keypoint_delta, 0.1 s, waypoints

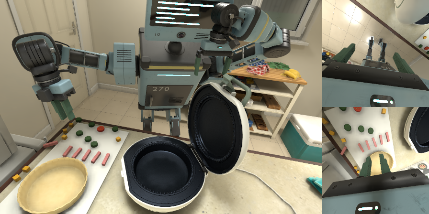R -289 375 485, 23 97 -7, 93 -24 -27, 24. L 220 261 678, 0 100 0, -99 0 -15, 110. Base. Camera 571, 4 55 84, 100 -7 0

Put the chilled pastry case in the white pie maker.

R423550460519498486511490473 L500499500 B500501500
